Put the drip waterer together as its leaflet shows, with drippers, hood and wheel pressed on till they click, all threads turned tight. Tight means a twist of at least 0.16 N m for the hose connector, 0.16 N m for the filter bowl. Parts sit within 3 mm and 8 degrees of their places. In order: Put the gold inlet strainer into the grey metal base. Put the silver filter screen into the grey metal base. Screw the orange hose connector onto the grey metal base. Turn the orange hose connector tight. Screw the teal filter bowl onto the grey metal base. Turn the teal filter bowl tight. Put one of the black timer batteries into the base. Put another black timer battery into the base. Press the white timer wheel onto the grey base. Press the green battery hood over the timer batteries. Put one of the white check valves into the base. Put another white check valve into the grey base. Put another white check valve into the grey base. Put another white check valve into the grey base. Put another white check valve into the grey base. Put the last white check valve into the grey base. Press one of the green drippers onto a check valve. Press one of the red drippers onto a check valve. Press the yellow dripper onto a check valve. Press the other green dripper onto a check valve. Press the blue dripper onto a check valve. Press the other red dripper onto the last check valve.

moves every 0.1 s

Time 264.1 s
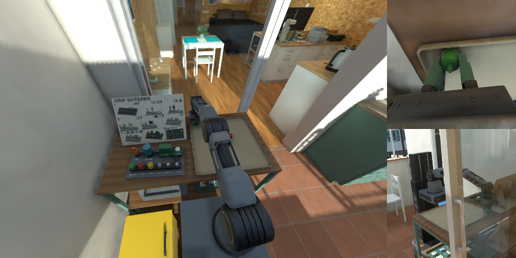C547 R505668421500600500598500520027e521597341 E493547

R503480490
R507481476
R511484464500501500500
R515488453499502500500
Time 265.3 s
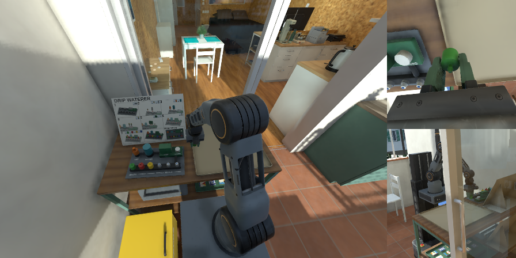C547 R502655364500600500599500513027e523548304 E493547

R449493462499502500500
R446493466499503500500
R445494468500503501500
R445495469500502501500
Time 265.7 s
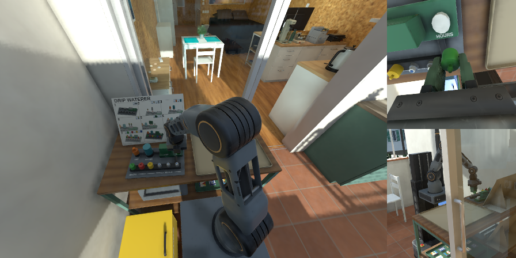C547 R477652347500600501600499509027e516546296 E493547

R447497470499502501500
R452501473
R459504478500501500500
R470508483500501500500
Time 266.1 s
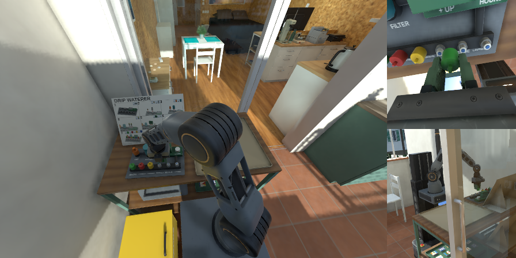C547 R459652337501600500600499507027e507548293 E493547

R479510489500501501500
R489510494
R495507498
hold
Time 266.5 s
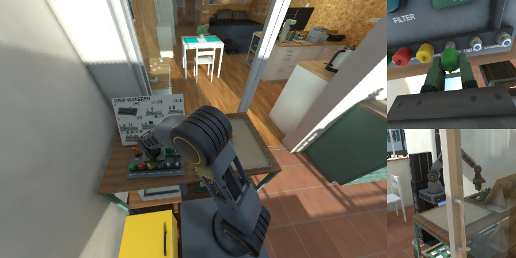C547 R454656334500600500600500506027e503550293 E493547

hold
R500500500
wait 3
R500501503
R500502505499500499500
R500506503495500499500
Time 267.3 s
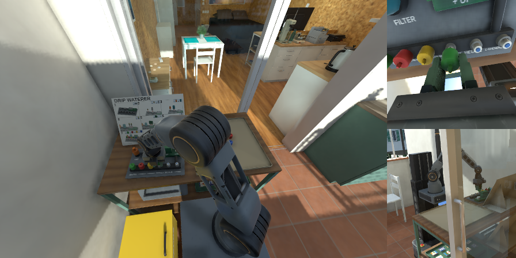C547 R454657335500600500600500506027e502550294 E493547

R501509500492500499500
R501509500491500499500
R500506500492500500500
R500504500495500500500
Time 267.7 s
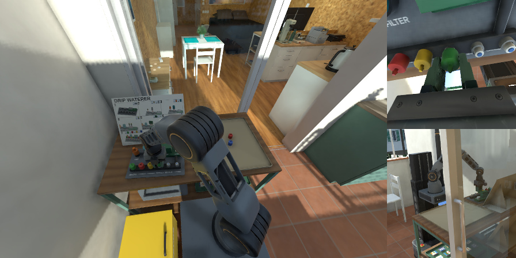C547 R454660335501599487600499506027e500554299 E493547

R500503500
R500502499
R500502499
R500502498501500500500
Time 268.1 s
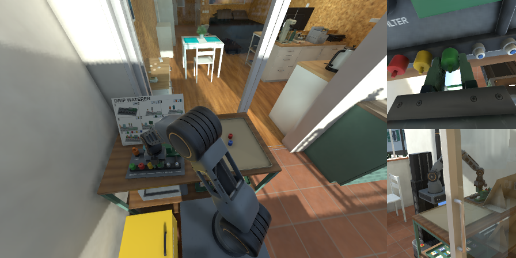C547 R454661335501599486600500506027e500554299 E493547

R500502497503500500500
R500503497505500500500
R501503497507500500500
R500503498507500501500
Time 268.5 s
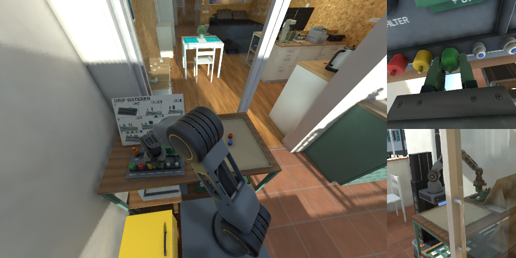C547 R454661335501600494600500506027e500553297 E493547

R500504499506500501500
hold
hold
hold
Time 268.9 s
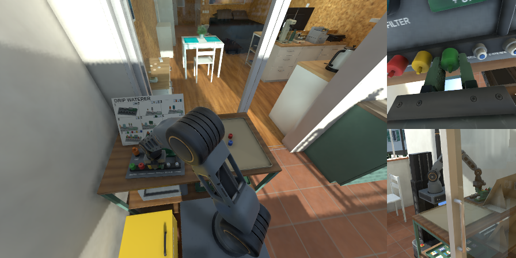C547 R454662334500600499600500506027e500552296 E493547

hold
hold
R500502500
R500504500
R500505500
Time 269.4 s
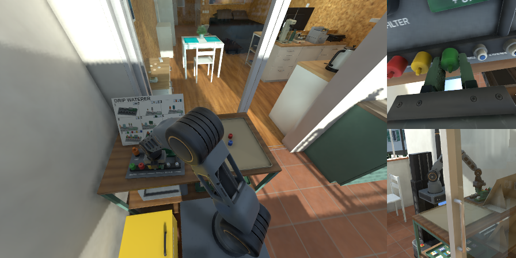C547 R454663334500600499600500506027e500553296 E493547

R501505500
R501507500
R501509500500500499500
R501511500
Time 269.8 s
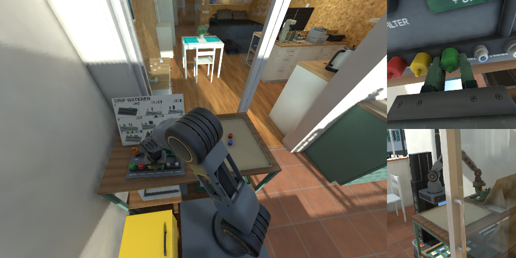C547 R453664335500600500600500506027e499553297 E493547

R501512500
R500500501
hold
hold
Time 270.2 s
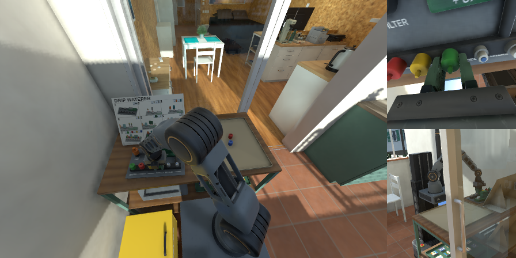C547 R454664334500600500600500506027e500553296 E493547

hold
hold
hold
R500500500500500500500
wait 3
R500500500500500500513
hold
hold
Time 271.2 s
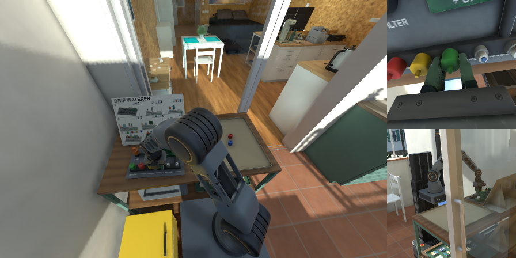C547 R453664334500600500600500506028e499553296 E493547

hold
hold
hold
R500498500
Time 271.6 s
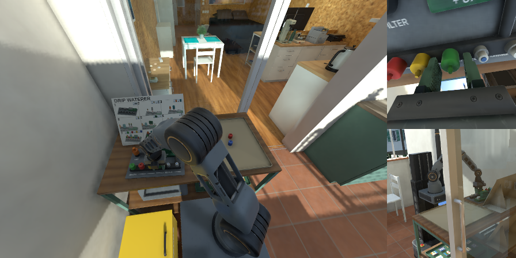C547 R453664334500600500600500506040e499553296 E493547

R501490500
R503480501
R511469504
R520464509500501500500
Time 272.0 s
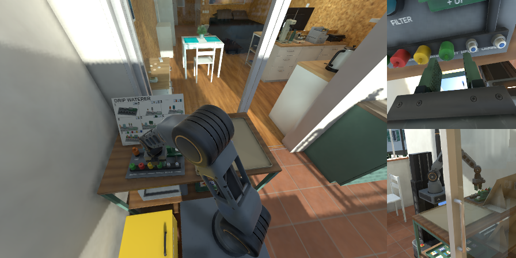C547 R457654336500600500600500506040e504549294 E493547

R536470515
R549479520500501499500
R556489523500502499500
R558497525
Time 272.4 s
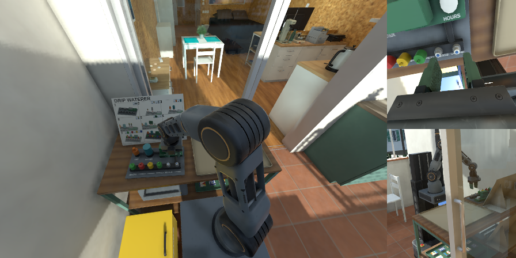C547 R478646344500600500600500503040e517543291 E493547

R558502525500501500500
R558504525500501500500
R558506524500502499500
R558507524
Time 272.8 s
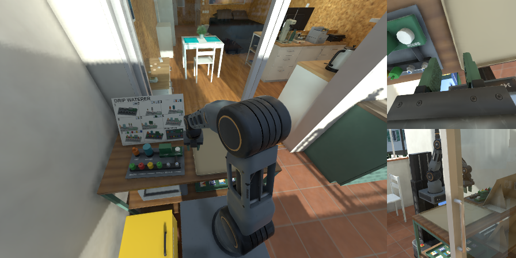C547 R503647354500600499600500501040e525542293 E493547

R558507524500501499500
R559506525501501499500
R558506525501502499500
R558507525
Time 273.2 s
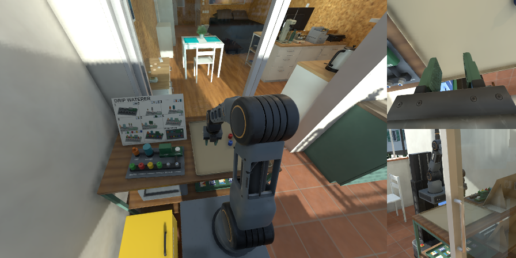C547 R528650364500600500600500499040e533544299 E493547

R559508525500501499500
R557508524500501499500
R550508521
R543509518501501499500
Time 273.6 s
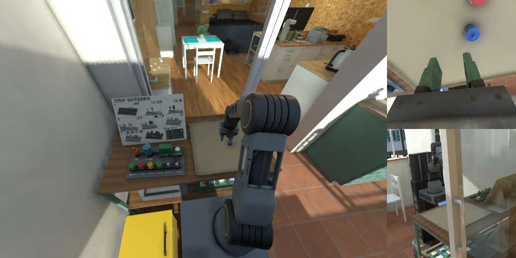C547 R549653373500600499600500498040e541549308 E493547

R532509514
R523509510500501500500
R514508506
R508506504
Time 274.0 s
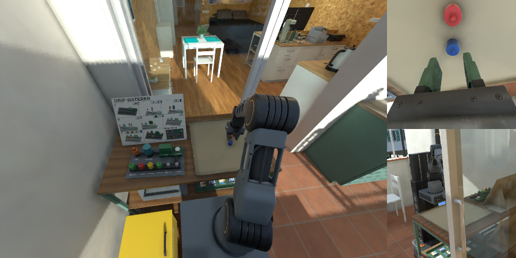C547 R560657377499600500600501497040e546553313 E493547

hold
hold
hold
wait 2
R500505500
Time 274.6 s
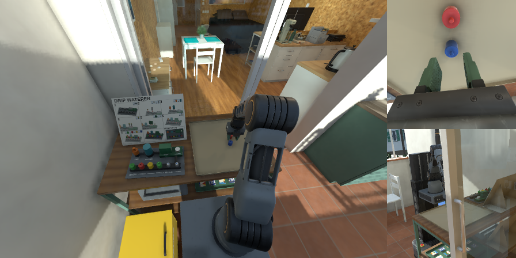C547 R560657378500600500600500497040e546553313 E493547

R500511500
R500518500
R500522500
R500521500
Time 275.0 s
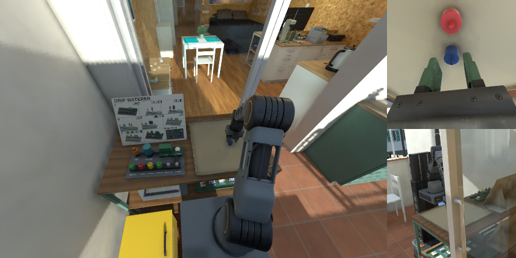C547 R560663378500600500600500497040e547556317 E493547

R500518500
R500513500
R500507500
R500503500
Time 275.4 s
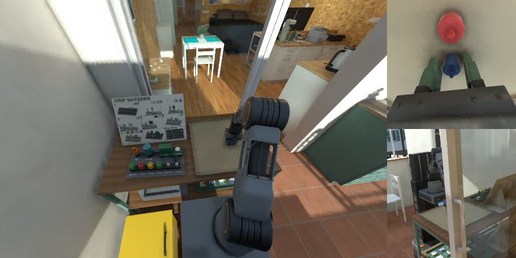C547 R560670377500600500600500497040e548559320 E493547

hold
hold
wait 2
R500500500500500499460
hold
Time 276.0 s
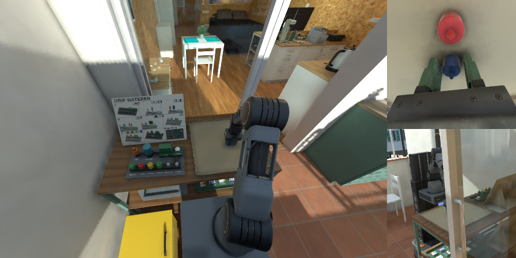C547 R560670378501600500600499497040e548559320 E493547

R500500500500500500500
hold
hold
hold
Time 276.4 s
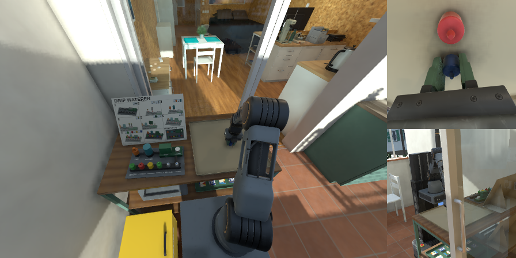C547 R560670378500600500600500497027e548559320 E493547

R498495499
R494487497
R482482492
R467482486500499500500
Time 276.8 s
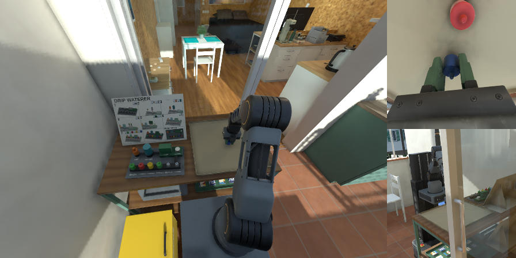C547 R555665375501600500600500497027e545556316 E493547

R453484480
R443487475500498500500
R438489473500498501500
R438490473499498501500
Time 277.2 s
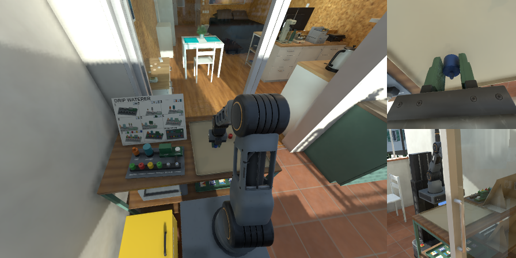C547 R534659366501600501600499499027e535548307 E493547

R437490473499498501500
R438491473
R437491473500499501500
R438491473500498501500
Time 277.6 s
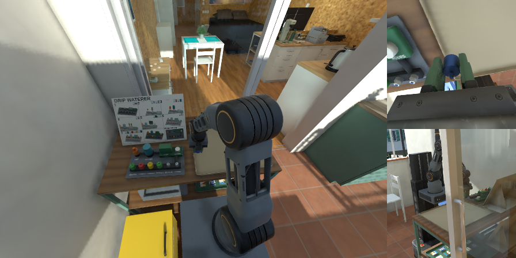C547 R503655354501600501600499502027e525545298 E493547

R437491473499498501500
R436492472499498501500
R441495475
R448499478500499501500
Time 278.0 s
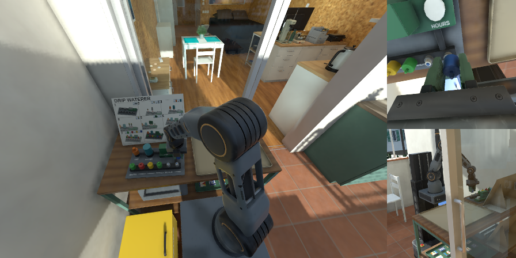C547 R477652343501600500600499504027e517544293 E493547

R458504482499499501500
R470509487499499501500
R481510493500499501500
R491509497
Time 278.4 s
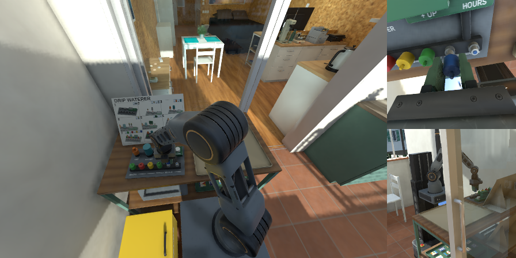C547 R466655338500600500600500506027e510547293 E493547

R497506499
hold
hold
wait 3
R500506501496500499500
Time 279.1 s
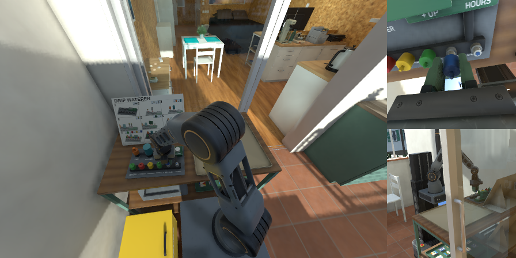C547 R465656338500600500600500506027e509547294 E493547

R500512503492500499500
R500512503491500499500
R500507501491500500500
R500504500
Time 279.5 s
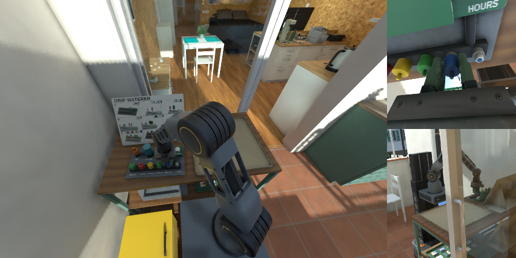C547 R465661338501599488600500506027e506551300 E493547

R500504500498500500500
hold
R500501499
R500501498502500500500
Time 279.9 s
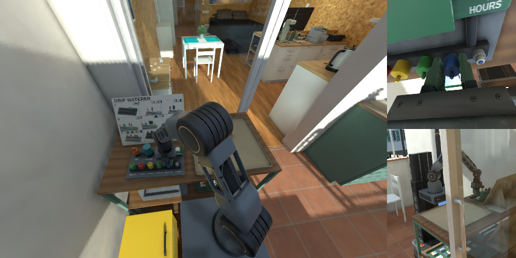C547 R465662338501599486600500506027e505552301 E493547

R500501498504500500500
R501501498506500500500
R501501499507500501500
R500500499507500501500
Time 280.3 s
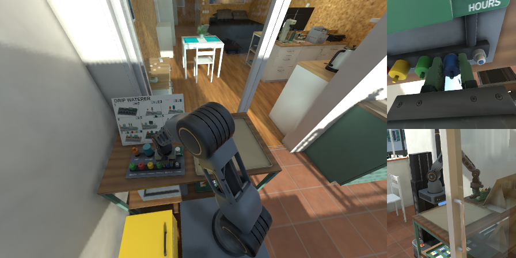C547 R465662338500600494600500506027e506551298 E493547

R499500499506500501500
hold
R500500500501500500500
hold
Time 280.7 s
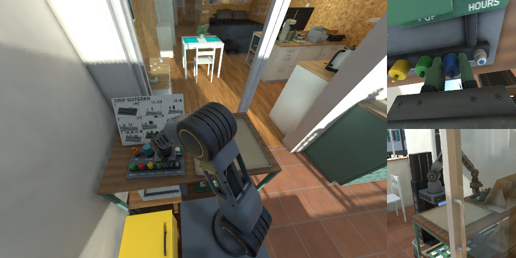C547 R465662337500600500600500506027e506550297 E493547

hold
R500500500
R500502500
R500505500
R500506500
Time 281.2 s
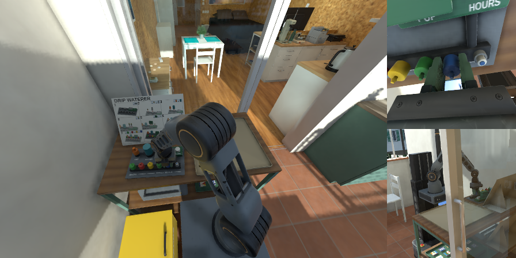C547 R465663338500600500600500506027e505550297 E493547

R500505500
R500506500
R500508500
R500510500
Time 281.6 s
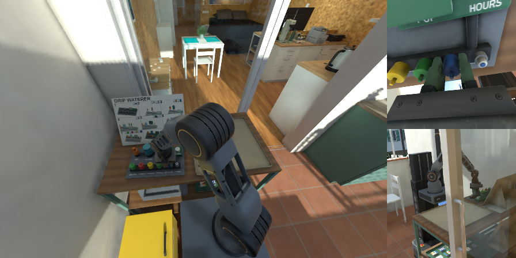C547 R465664338500600500600500506027e505551298 E493547

R500511500
R500500500
hold
hold
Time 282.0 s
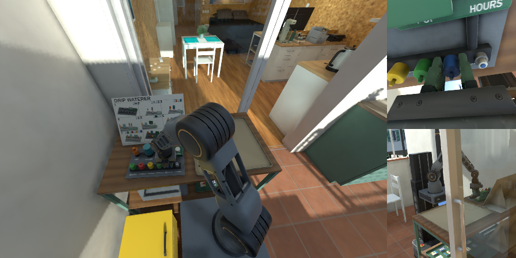C547 R465664338500600500600500506027e505550297 E493547

hold
hold
hold
R500500500500500500513
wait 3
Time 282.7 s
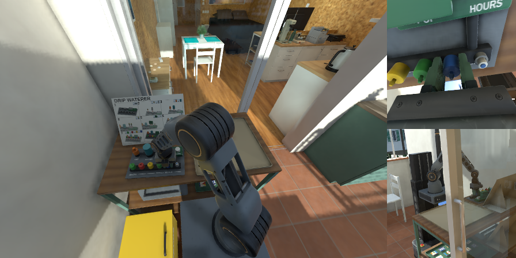C547 R465664338500600500600500506027e505551298 E493547

hold
hold
R500498500
R501490500
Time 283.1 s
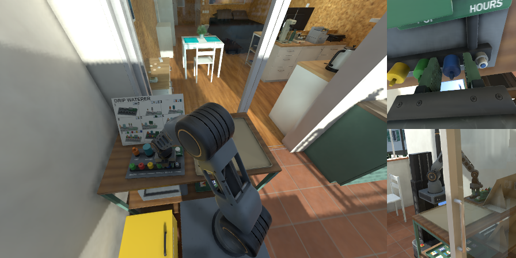C547 R465664338500600500600500506040e505550297 E493547

R502479500
R510469505
R522464512500501500500
R538469522
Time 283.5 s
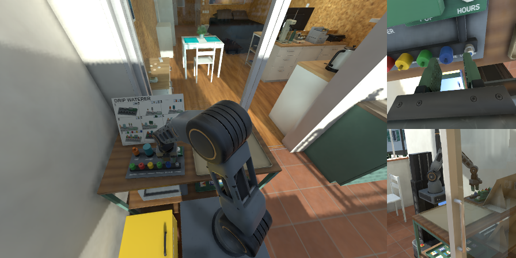C547 R470652340499600500600501505040e513545293 E493547

R551479529499502499500
R558491533
R559499533500501499500
R560504534501502499500
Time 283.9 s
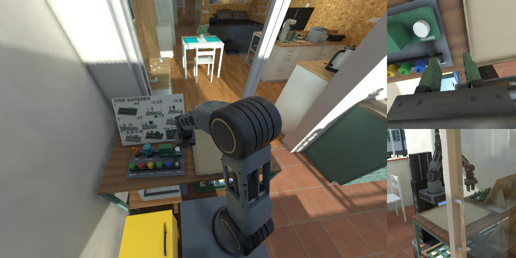C547 R490646351500600499600500503040e523543294 E493547

R560506535
R560507535500501499500
R560507534500502499500
R560507534
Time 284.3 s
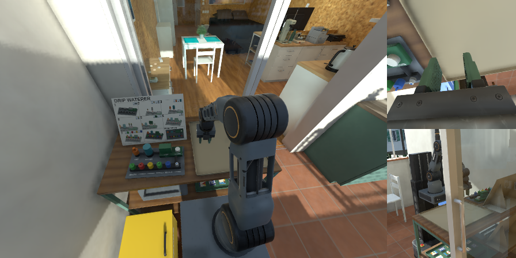C547 R519649368500600499600500500040e530546302 E493547

R561507534
R561508534500502499500
R559509534
R553509531501501499500
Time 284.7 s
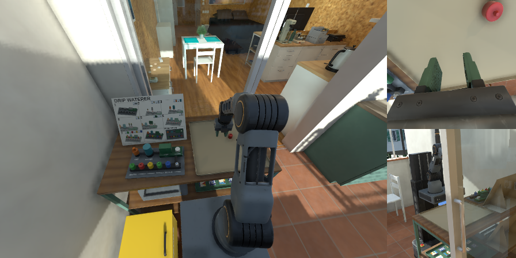C547 R545652382500600499600500498040e540552313 E493547

R545509526501501499500
R534509519
R525509514500501500500
R515508510
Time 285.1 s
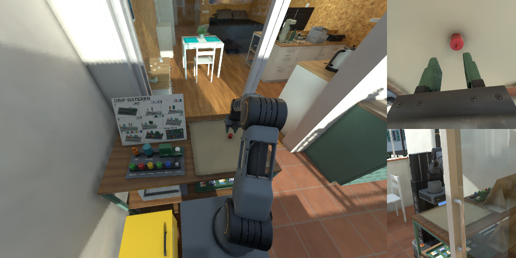C547 R561655391500600499600500497040e547559320 E493547

R508507505
R503505502
hold
hold
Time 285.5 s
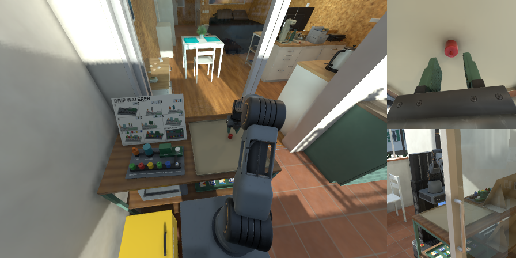C547 R563657392500600499600500497040e548561322 E493547

hold
hold
R500505500
R500511500
R500517500
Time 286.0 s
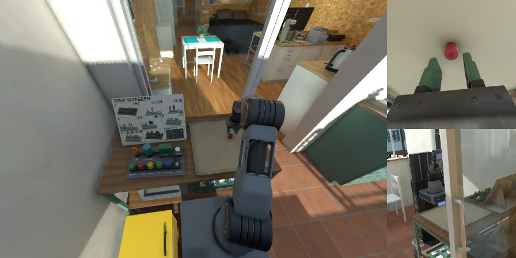C547 R563660392500600500600500497040e548562323 E493547

R500521500
R500521500
R500518500
R500512500
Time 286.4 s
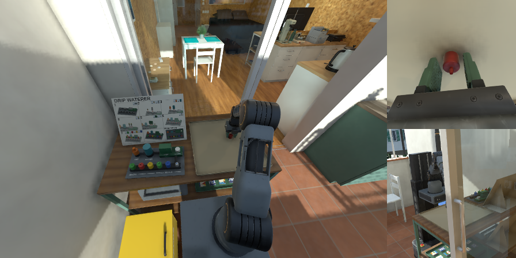C547 R563668392500600499600500496040e549566326 E493547

R500507500
R500503500
hold
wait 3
R500500500501500500460
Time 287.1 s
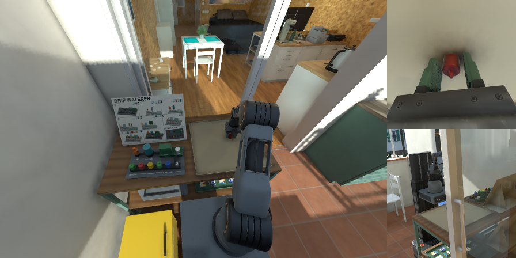C547 R563670392500600500600500496040e549567327 E493547

hold
hold
hold
hold
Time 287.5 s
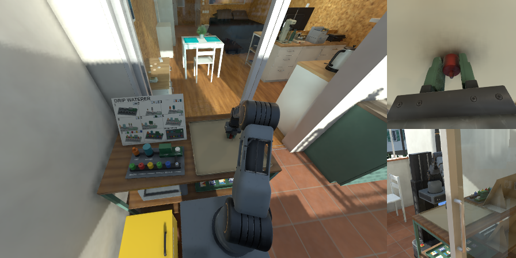C547 R563670392500600500600500496028e549567327 E493547

hold
R498495499
R494487496
R484482490
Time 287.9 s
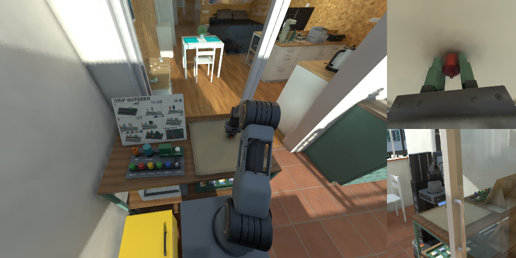C547 R563669391500600500600500496027e548565325 E493547

R470483481499499500500
R457485473499498500500
R448486467
R445488464500499500500
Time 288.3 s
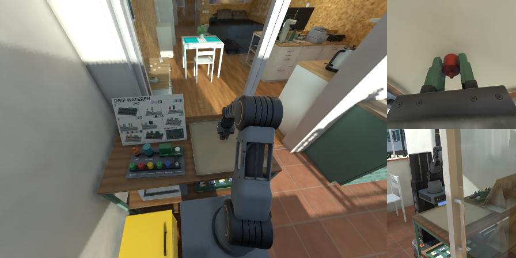C547 R545661381500600500600500498027e540555316 E493547

R444490464500498500500
R444491464499498501500
R443490463499498501500
R443490464
